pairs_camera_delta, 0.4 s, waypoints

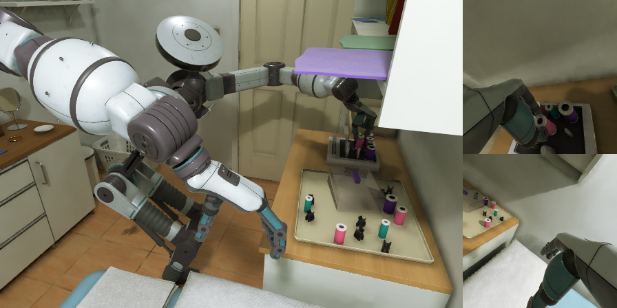R 12 159 592, 0 89 45, 98 9 -18, 119, tips 21 -14 152, 30 130 154, 6 130 155. L 593 -86 1441, 0 89 46, -95 14 -28, 14, tips 21 -33 153, 23 -78 155, 9 -56 78. Base. Camera 701, 0 -89 -45

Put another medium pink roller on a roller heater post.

R: position x=+0 y=+0 z=+0 | L: position x=+0 y=+24 z=+12 rotation rx=+0.0 ry=+0.0 rz=-0.1 grip=-14 thumb thumb_x=+1 thumb_y=-1 thumb_z=+0 index index_x=+1 index_y=+1 index_z=-1 middle middle_x=+0 middle_y=+0 middle_z=+0 | base forward=+0 left=+0 turn_left=+0.0
